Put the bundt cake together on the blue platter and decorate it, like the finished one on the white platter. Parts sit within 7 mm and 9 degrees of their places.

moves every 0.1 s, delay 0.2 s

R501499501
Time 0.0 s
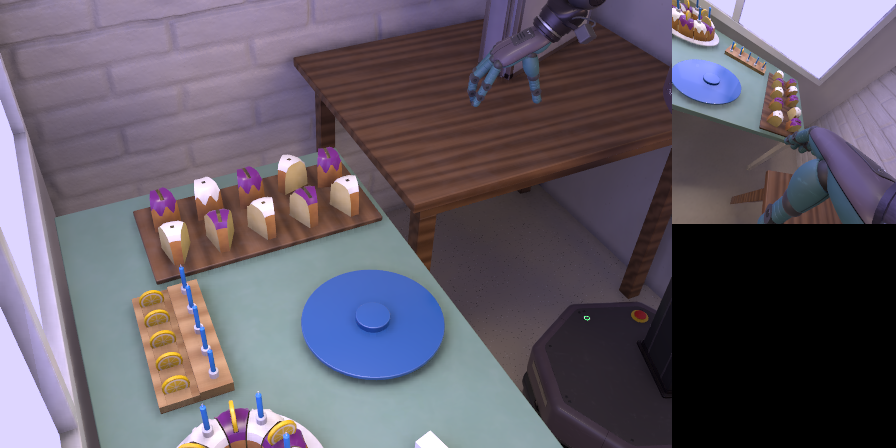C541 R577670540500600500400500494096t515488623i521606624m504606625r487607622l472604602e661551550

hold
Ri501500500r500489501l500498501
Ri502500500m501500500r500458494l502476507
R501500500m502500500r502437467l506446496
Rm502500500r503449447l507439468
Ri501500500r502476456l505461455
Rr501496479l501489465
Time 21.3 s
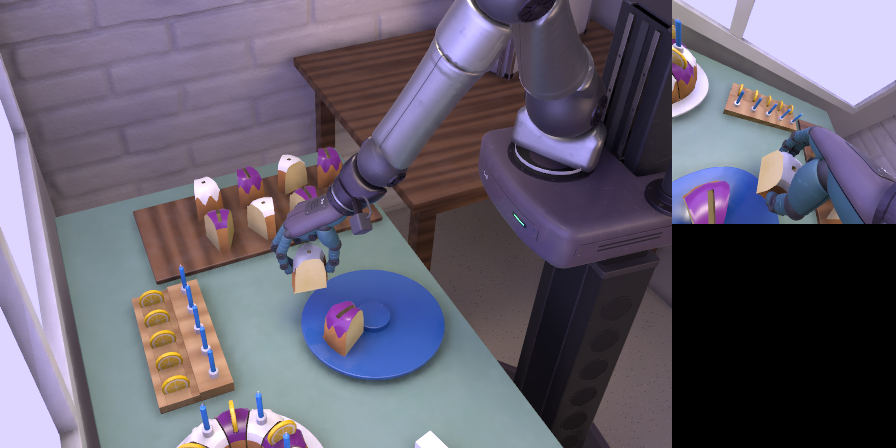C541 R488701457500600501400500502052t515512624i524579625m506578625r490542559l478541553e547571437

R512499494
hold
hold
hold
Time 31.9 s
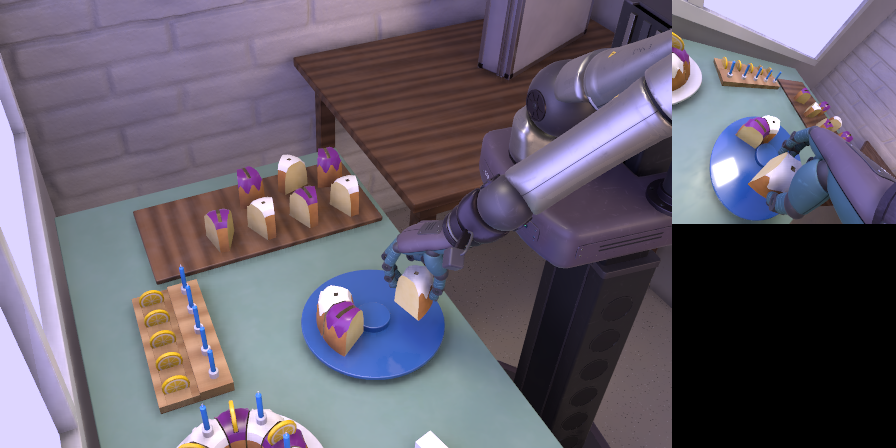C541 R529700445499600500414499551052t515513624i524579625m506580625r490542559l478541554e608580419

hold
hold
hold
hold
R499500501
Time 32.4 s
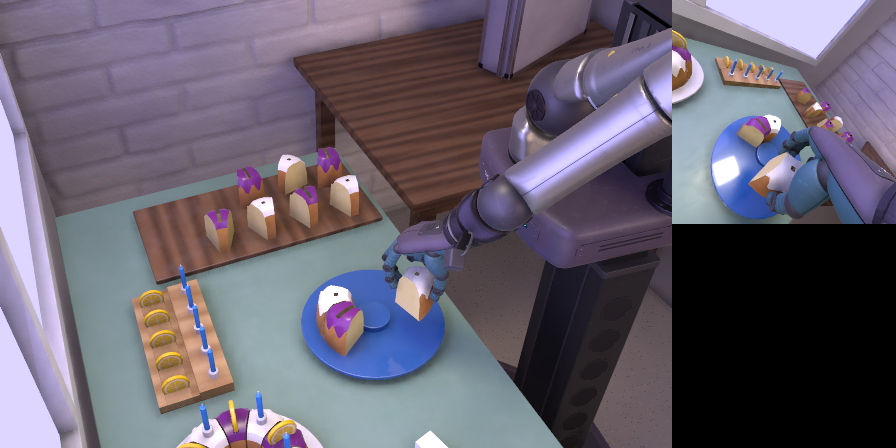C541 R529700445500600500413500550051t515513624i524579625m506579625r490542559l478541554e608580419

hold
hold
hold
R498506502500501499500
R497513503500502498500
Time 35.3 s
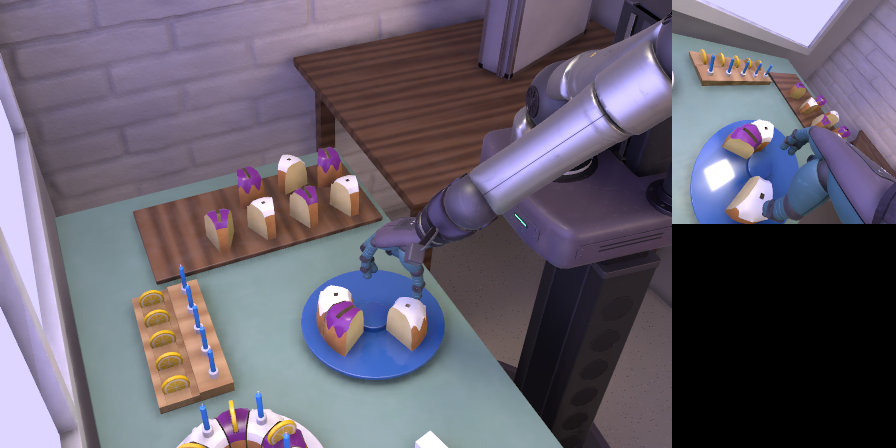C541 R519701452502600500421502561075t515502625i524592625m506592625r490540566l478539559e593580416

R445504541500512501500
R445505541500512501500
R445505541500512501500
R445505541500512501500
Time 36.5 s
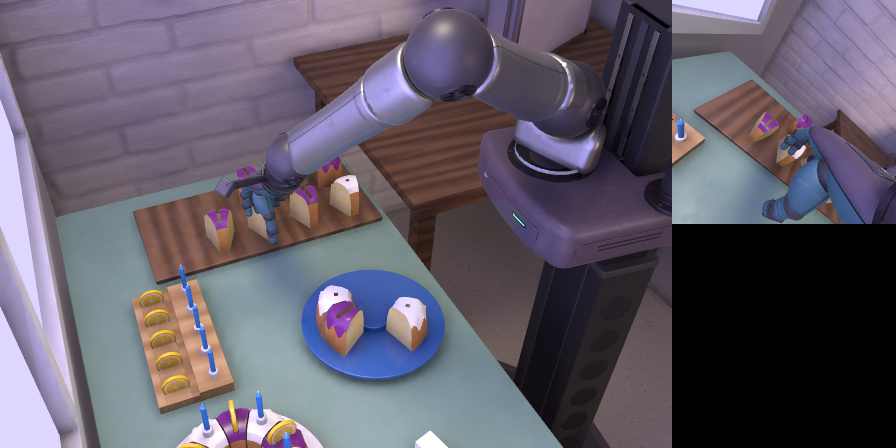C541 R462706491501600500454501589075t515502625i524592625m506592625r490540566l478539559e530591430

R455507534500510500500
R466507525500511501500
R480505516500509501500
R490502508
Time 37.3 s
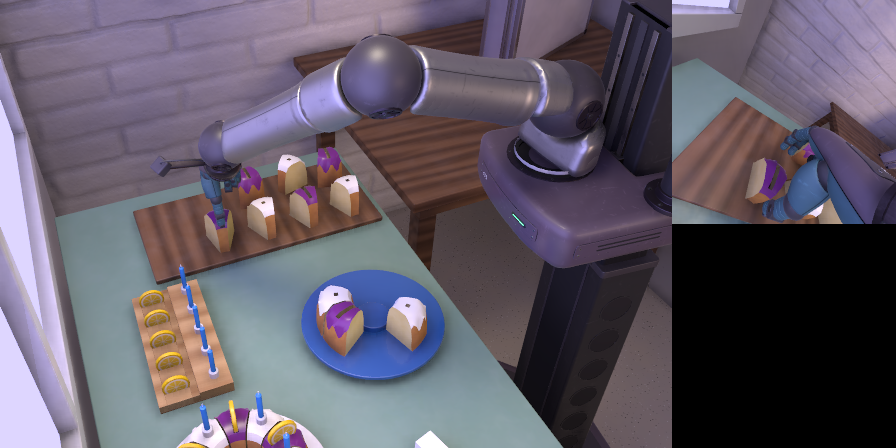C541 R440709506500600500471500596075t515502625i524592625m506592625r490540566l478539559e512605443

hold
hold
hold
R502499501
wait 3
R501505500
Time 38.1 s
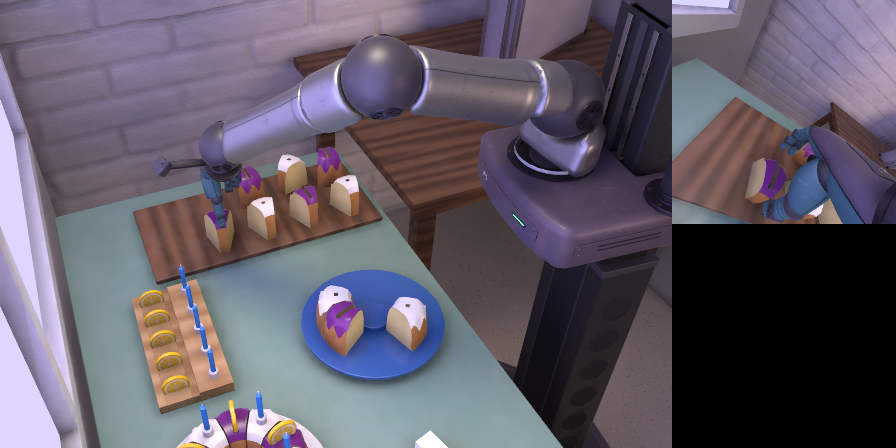C541 R441709506500600500470500596075t515502625i524592625m506592625r490540566l478539559e512605443

R502511500
R502521500
R502527500
R501527500
R501521500t500504500i500494500m500494500
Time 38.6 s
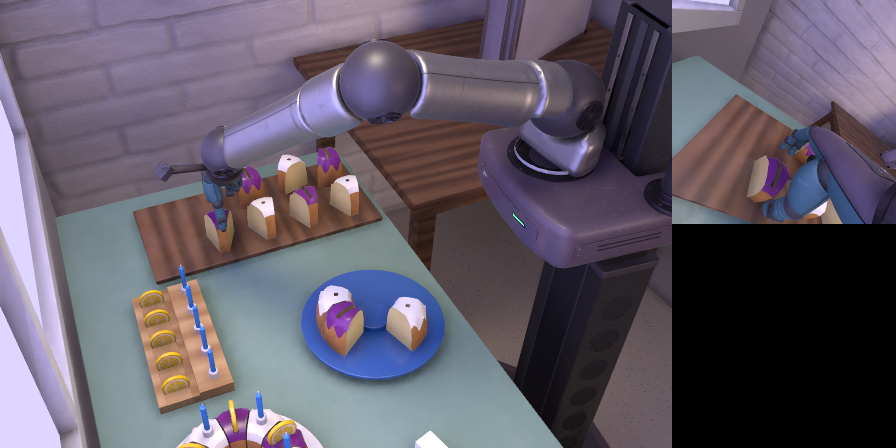C541 R441712506500600500470500596075t515502625i524592625m506592625r490540566l478539559e512607443

R501513501t500510500i500487500m500488500
R501506501m500488500
Rt500509500i500489500m500488500
Rt500499500i500499500m501500500
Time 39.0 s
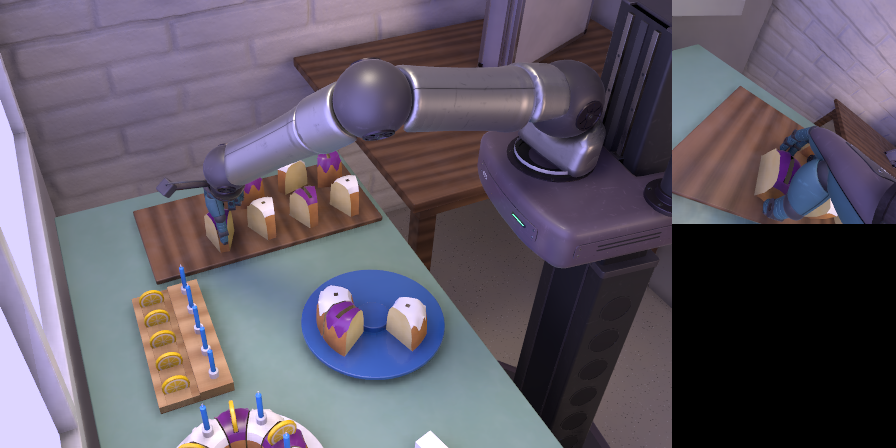C541 R441720506500600500470500596065t515506625i524586625m506586625r490540566l478539559e510613443

Rt501504500i499499500m500499500r500500498l501500499
Rm500500499r500500497l501500497
Rt500506500i499498500m500498500
Ri500497500r500500497
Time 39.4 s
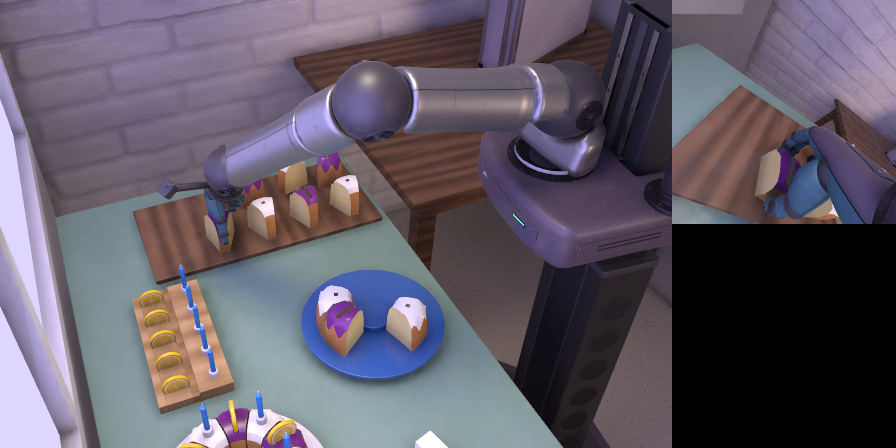C541 R441721506500600500470500596058t515508625i524581625m506581626r490540565l479539559e509614443

R501496501i500496500m500497500r500500497l500500498
R501489501
R503479499500498500500
R507469496501493500500t501506499m500497499r500501498l500501499
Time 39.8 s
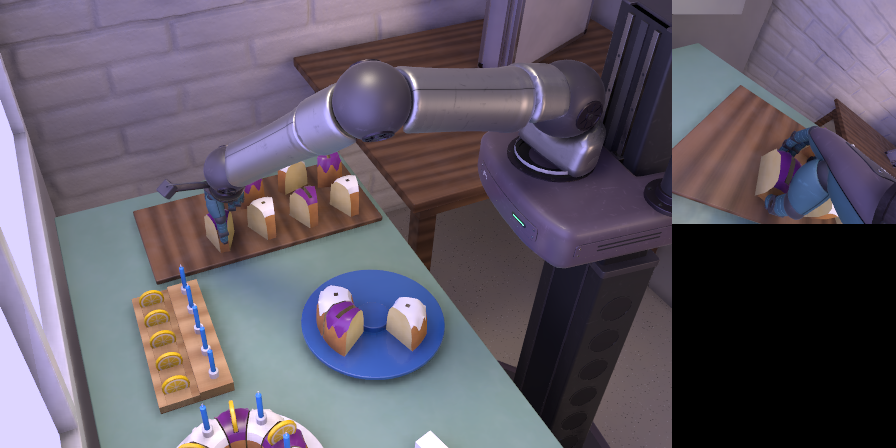C541 R441720506500600500470500596057t515509625i524580626m506581626r490540561l479540555e510613443

R516464489500488500500
R529467479500483500500
R541474469500482500500
R549482463500483500500
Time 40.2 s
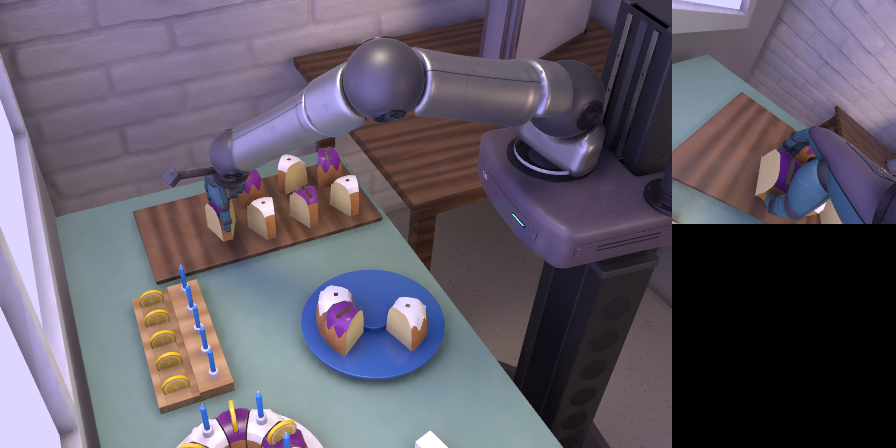C541 R444711504500600500462500593055t515510624i524580626m506580625r490541560l478541554e513605442

R552486461500484500500t500506500i500495500m500496500r500501499
R553489461500484500500
R554491461500484500500
R554492461500484500500
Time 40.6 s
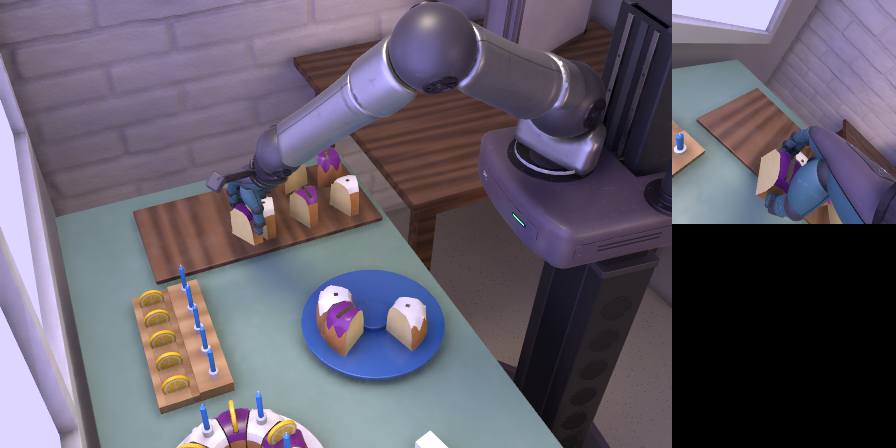C541 R460704492500600500444500583054t515510624i524579626m506579625r490542559l478541554e526591435

R553492461500485500500
R553492461500486500500
R552493462500487499500
R551494463499486499500
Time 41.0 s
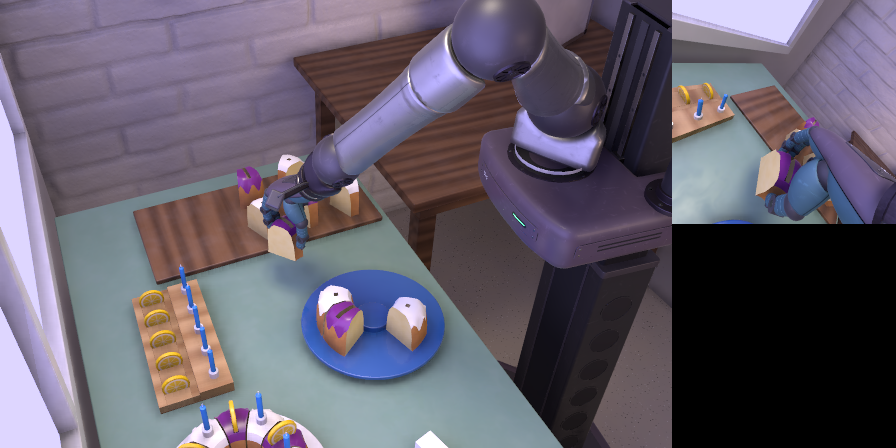C541 R478702478499600501430499571053t515510624i524578626m506578626r490542559l478541554e542583427

R544496468499485499500
R534498476499485500500
R521500486500487500500
R511501493t500508500i500496499m500496499
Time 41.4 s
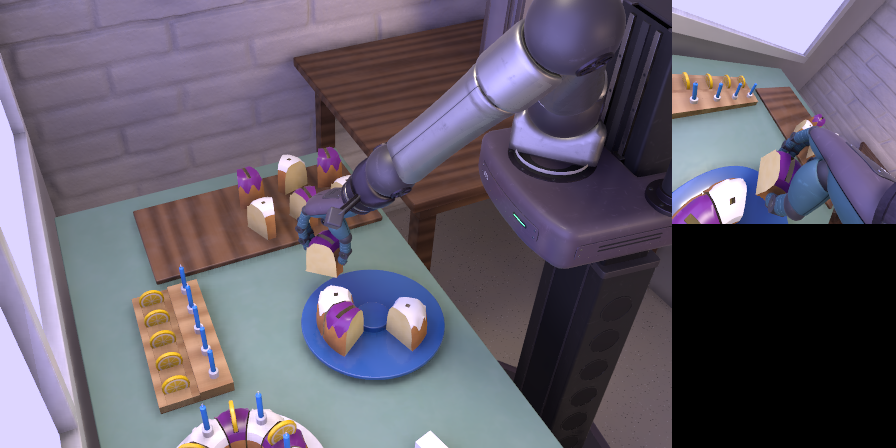C541 R494700466500600500419500558053t515511624i524578626m506578626r490542559l478541554e560578421

hold
hold
R501499501499499500500
hold
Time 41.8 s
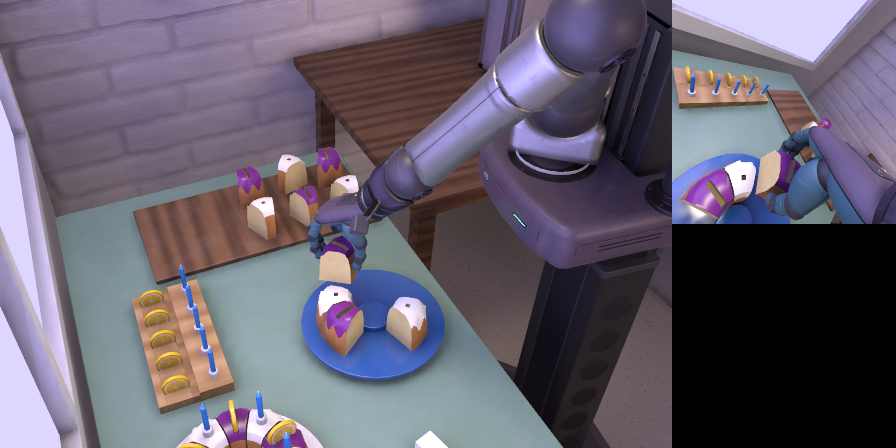C541 R498700463500600500414500551051t515511625i524577625m507578625r490542559l478541554e565577421

hold
hold
hold
hold
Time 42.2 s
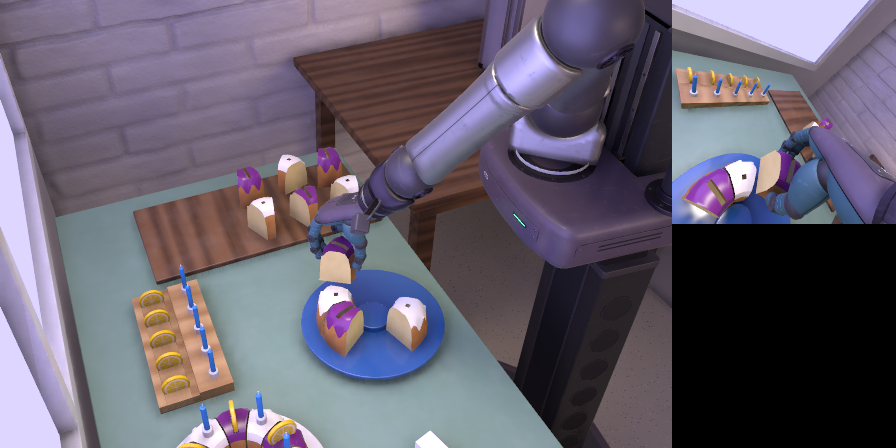C541 R498700463500600500413500550051t515512625i524577625m507577625r490542559l478541554e564576421

R500499502
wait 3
R500505503
R500513504501500501500
R500527504
R501537502
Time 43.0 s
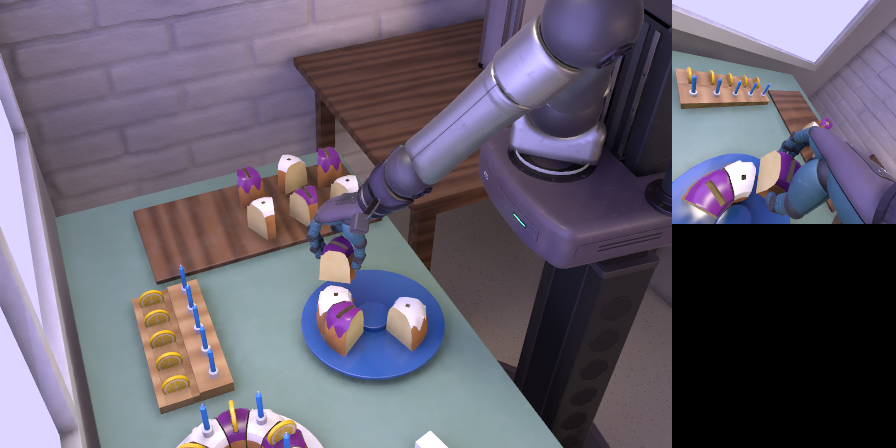C541 R498700463500600500413500550050t515512625i524577625m507577625r490542559l478541554e564577422

R502540501e478542477
R503536501e482538481
R503527500e489530485
R503519500t500504500i500498500m499498500e493521490
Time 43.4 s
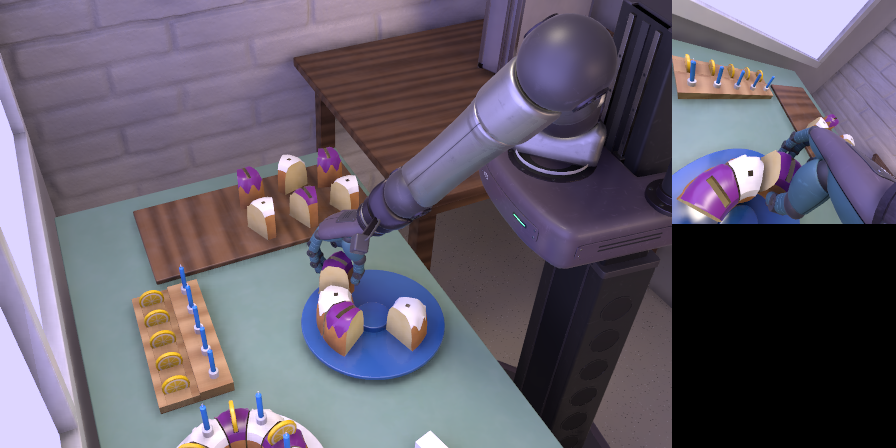C541 R498711464499600501413499550050t515512625i524577625m507577625r490542559l478541554e557588415

R503511500t500501500i500499500m500499500e497513494
R502506501t500499500i500501500m500501500e499507497
Rt500497500i500503500m500503500e500503499
Rt500495500i500505500m500505500
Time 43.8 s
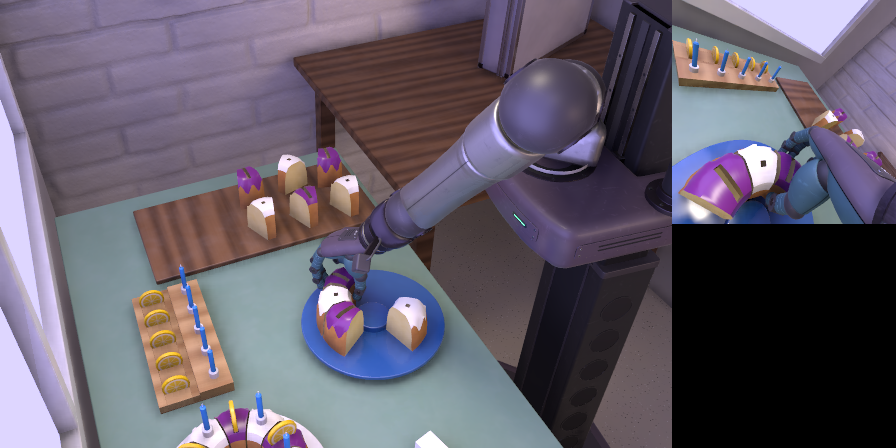C541 R499719463499600501413499550051t515512625i524577625m506578625r490542559l478541554e554596410

Rt500492500i500510500m500511500r500499503l500500502
Rt500495500i500508500m500508500r500499505l500500503
Rt500499500i499504500
R500499501r500499504
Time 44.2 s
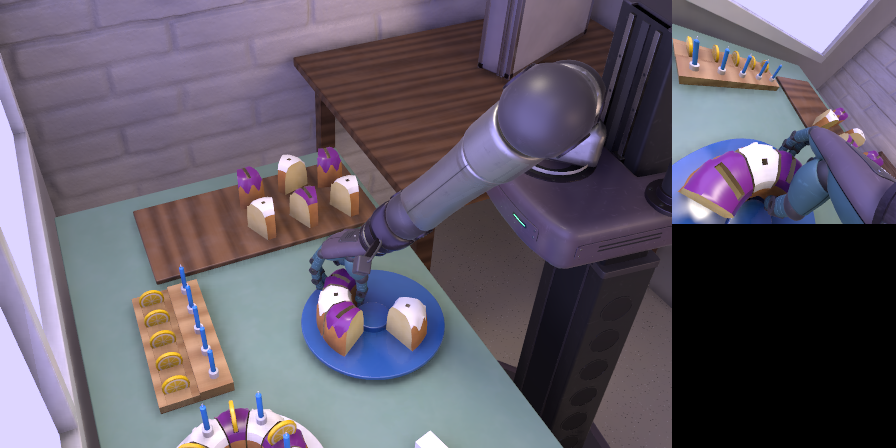C541 R499720463499600501413499550062t515506625i524583625m506583626r490542559l478541554e554597410

R500495501t500498500i500504500m500504500r500500502l500500501
R500488501i500504500r500500502l500500501
R501474501m500503500
R501459502500502500500
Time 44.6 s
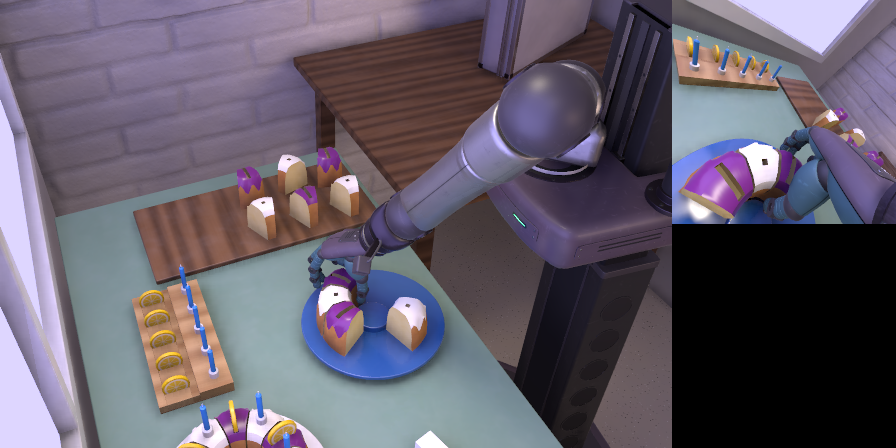C541 R499719463499600501413499550069t515504625i524588625m506589625r490540565l478541557e554597410

R502454512500506500500l500499501
R502460530499512500500l501498502
R504475548499515500500
R503489561500514500500
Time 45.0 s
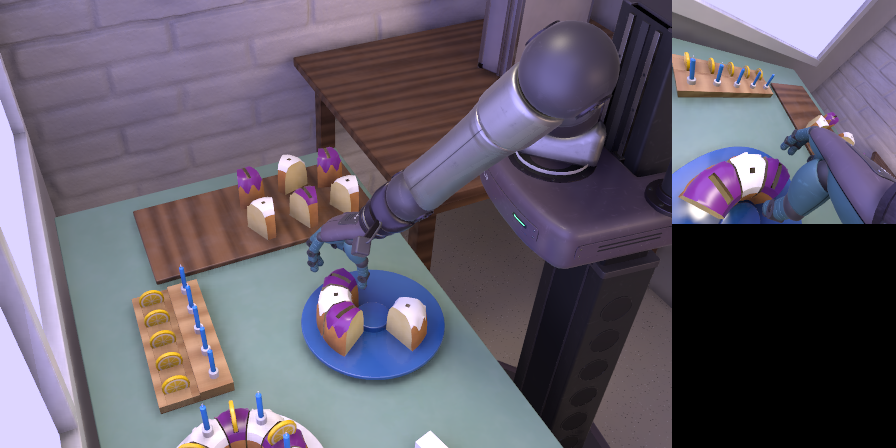C541 R499708464499600501414499552074t515502625i524591625m506592625r490541566l478540558e560585416

R504500567500513499500
R504505568500512500500e447503531
R505508569500513500500e445507534
R506509569500513500500e447510537
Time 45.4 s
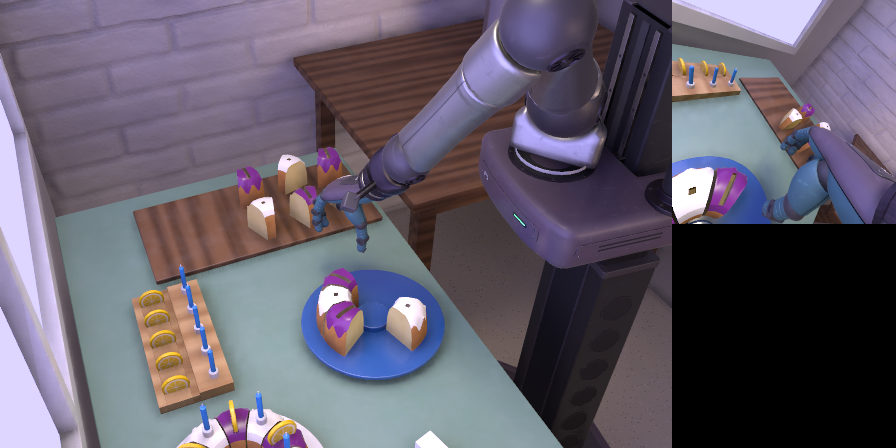C541 R499702482499600500424499565074t515502625i524591625m506592625r490541566l479539560e551578425

R505509569500514500500e448510544
R505509568500514500500
R505508568500514500500
R505508566500513500500
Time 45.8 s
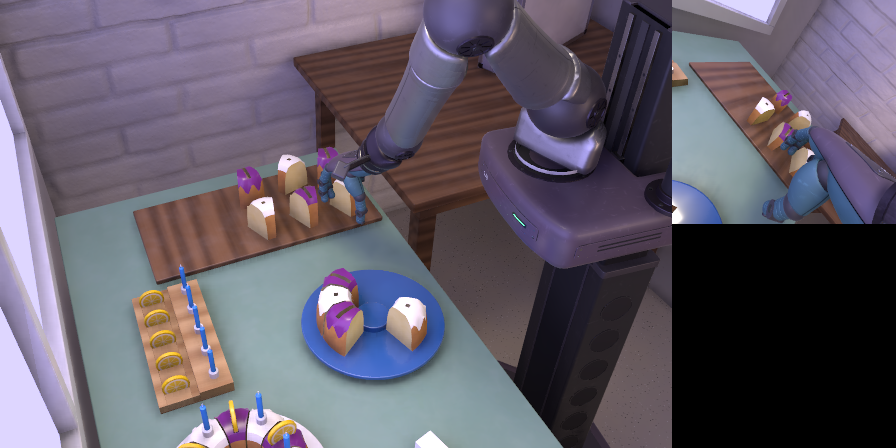C541 R501705505500600500435500576074t515502625i524591625m506592625r490541566l479539560e533581438

R505507558500511500500
R503506544500508500500
R502503528501505500500
R502501514501503500500
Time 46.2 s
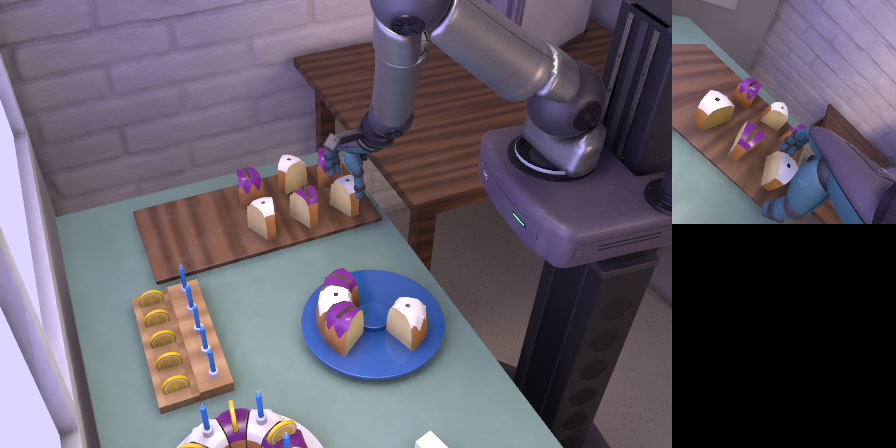C541 R502708527500600500447500585074t515502625i524591625m506592625r490541566l479539560e519583457

R501500505
hold
hold
hold
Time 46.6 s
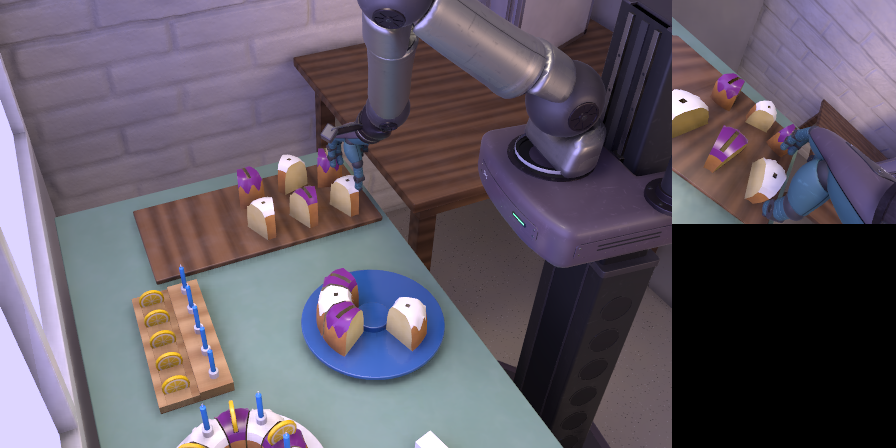C541 R502709534500600500451500587074t515502625i524591625m506592625r490541566l479539560e516585462

hold
hold
R501500499
hold
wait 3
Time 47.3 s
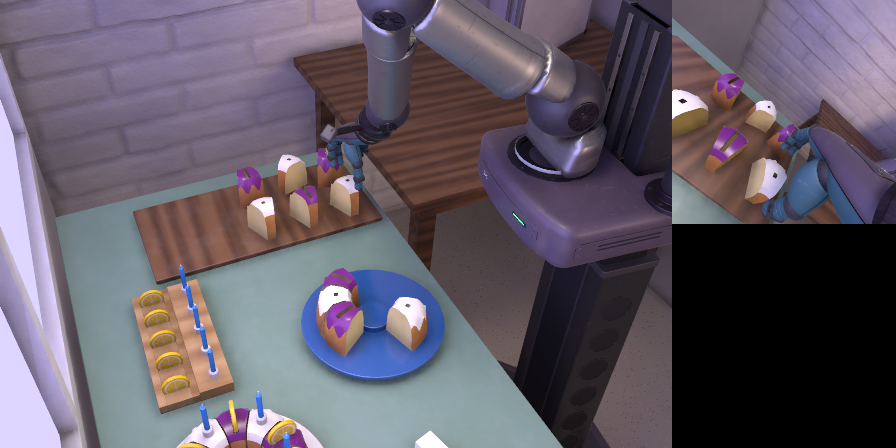C541 R502709534500600501452499588074t515502625i524591625m506592625r490541566l479539560e516585462

R502504500
R502511500
R502521500499500500500
R501527500e481531498
R501526500e482531497
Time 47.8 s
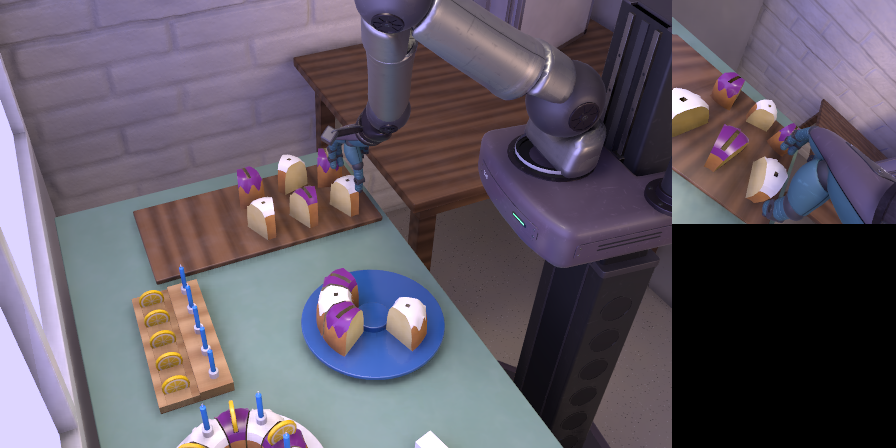C541 R502711533500600501452499587074t515502625i524591625m506592625r490541566l479539560e515586462

R501521500t500504500i500494500m500494500e486526496
R501513500t500510500i500488500m500488500e492516498
Rt500510500i500488500m500488500e496508499
R501502501t500510500i500489500m500488500
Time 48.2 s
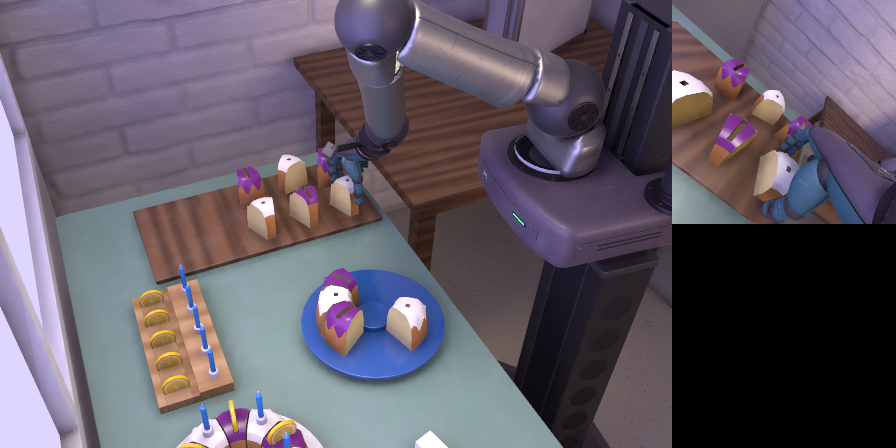C541 R502719533500600500452500587073t515503625i524590625m506591625r490541566l479539560e509596461

Rt500499500i500499500m500499500
Rt500505500i500499500m500499499r500500498l500501498
Rr500500497l501500497
Rt500507500i500498500m500498500
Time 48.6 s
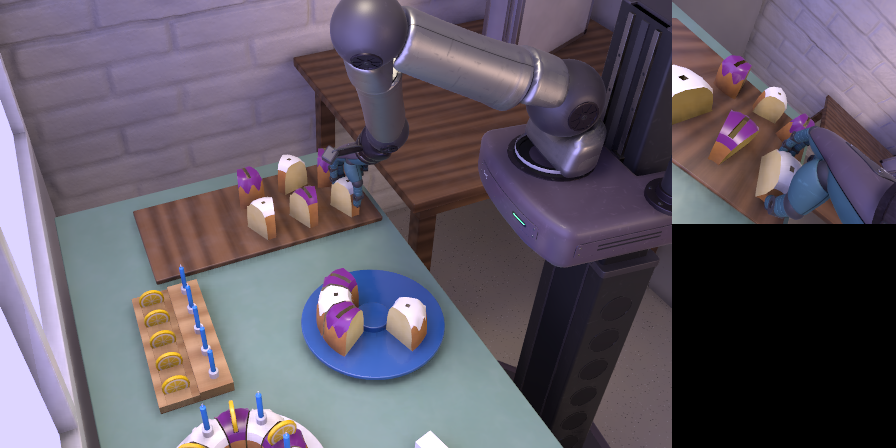C541 R502721533500600500452500588057t515508625i524580626m506581626r490541566l479539560e508598461

Rm500497500r500500497l500500497
R500496500i499497500r500500497
R500489500
R501478496m500497499r500501498l500501498
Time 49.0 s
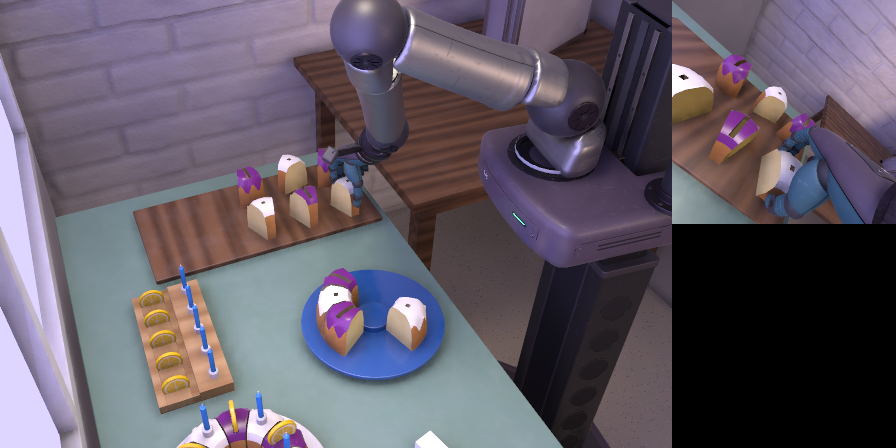C541 R503721533500600500452500588057t515510625i524581626m506581626r490540563l479539557e508598461

R502465487500501500500
R503461472500502500500
R503466456500503500500
R504477443
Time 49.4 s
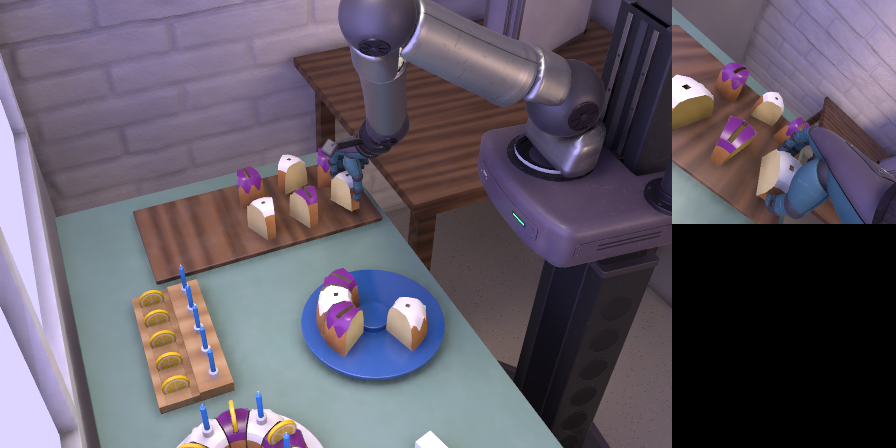C541 R503715532500600500452500588056t515510625i523581626m506581625r490541560l479540554e513591460

R504485437500502500500
R505489435500502500500i500497500m500497500r499501499
R505491435500503500500
R505492435
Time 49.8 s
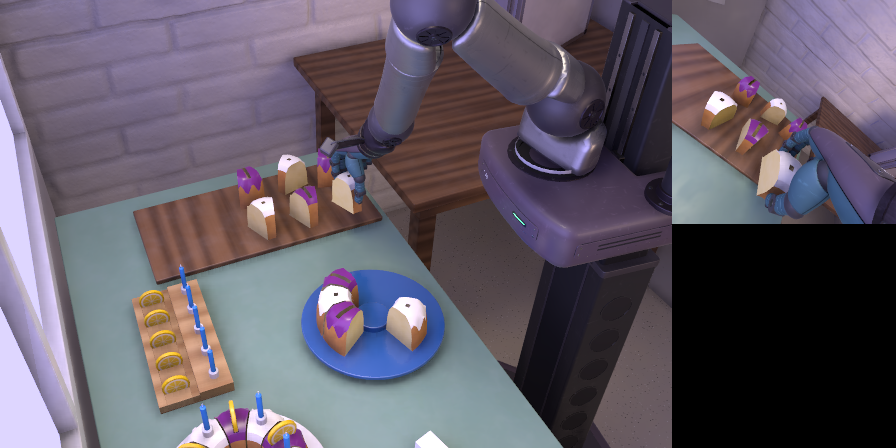C541 R503705515500600500454500589055t515510625i523580626m506580625r490541560l479540554e528582443

R504492435500502500500t501506499i500497499
R504493436500502500500
R504493437499502500500e562504471
R503494446499502500500e551502481
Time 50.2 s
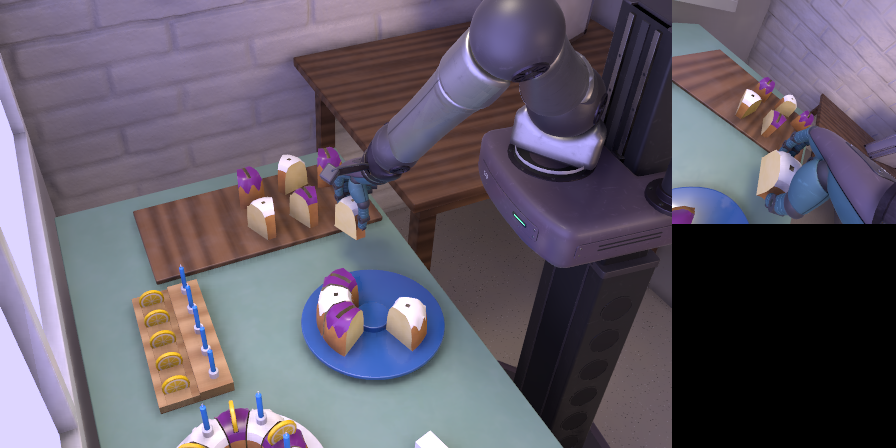C541 R505702493500600501457499590054t515511625i523579626m506580625r490542559l478540554e549582423

R503495460
R501496476
R501498488t500506500i500496500m500496499
hold
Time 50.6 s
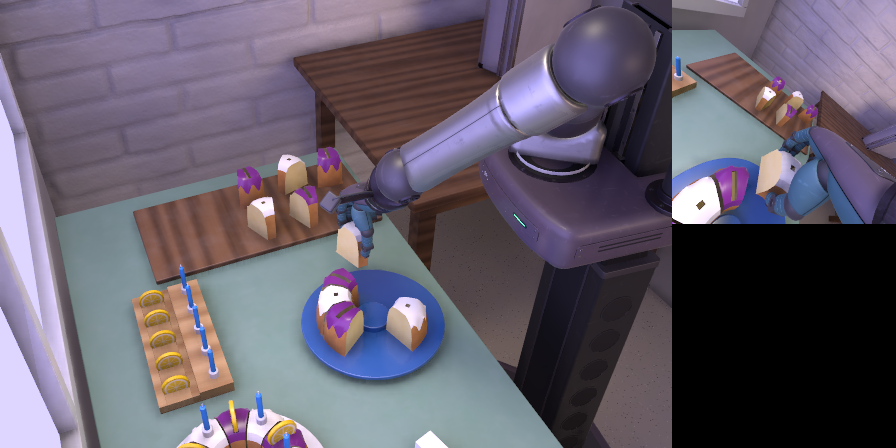C541 R506700473500600500459500591053t515511624i523579625m506580625r490542559l478540554e568584414

hold
hold
hold
hold
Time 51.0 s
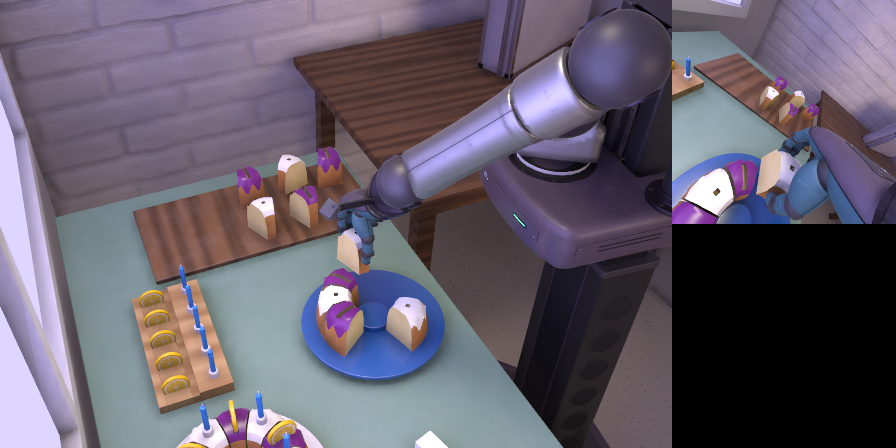C541 R506700470500600500459500591052t515511624i524579625m507579625r490542559l478540554e571584414

hold
R501499503
hold
hold
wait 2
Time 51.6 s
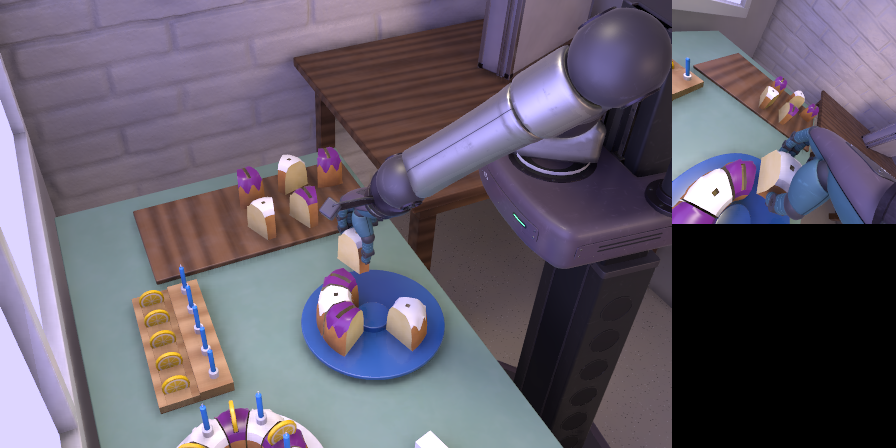C541 R506700470500600500459500591052t515512624i524578625m507578625r490542559l478540554e571584414

R501505502500500501500
R501513503500500502500
R501527502
R501537501
R501540500
